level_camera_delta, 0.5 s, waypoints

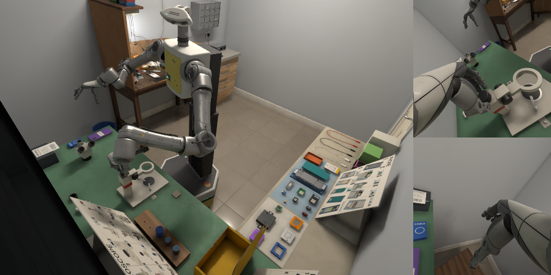R -722 751 1264, -31 94 -16, -94 -32 -10, 104, tips 9 -10 133, 25 112 135, 6 113 135, -11 113 131. L -325 765 687, 0 100 0, 69 0 -72, 34, tips 14 -24 134, 26 -74 135, 6 -76 135, -11 -44 64. Base. Camera 956, 4 62 78, 100 -7 0

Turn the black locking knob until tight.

R500500500t500500500i500500500m500500500r500500500 L500501500500414499501t500500500i500498500m500500500r500500503 B500500500
